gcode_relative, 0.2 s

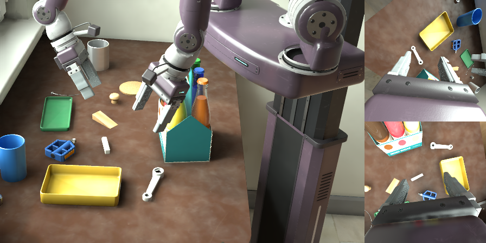R 399 -238 204, -35 40 -85, 53 83 17, 90. L 359 21 247, 30 -21 -93, 20 -94 27, 70. Base. Camera 904 1074 951, -44 -73 -52, -87 49 6

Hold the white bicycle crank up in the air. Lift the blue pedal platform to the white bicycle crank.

T1 G91 G1 X11.1 Y-4.0 Z-13.9 A-0.9 B-1.7 C7.9 S90.0
T2 G91 G1 X-6.4 Y-7.7 Z-19.8 A1.5 B2.6 C4.4 S65.0
